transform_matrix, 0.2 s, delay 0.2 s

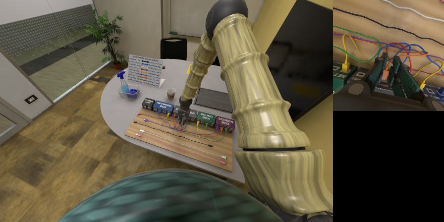R 688 -225 95, 0 0 -100, 48 88 0, 16. Camera 127 -12 887, 65 -10 -75, -15 -99 0
matrix: -0.876 0.481 0.001 0.688 0.481 0.876 -0.002 -0.225 -0.002 -0.001 -1.000 0.095; gripper: 0.016

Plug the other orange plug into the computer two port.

matrix: -0.878 0.479 -0.003 0.683 0.479 0.878 -0.009 -0.262 -0.002 -0.009 -1.000 0.072; gripper: 0.000
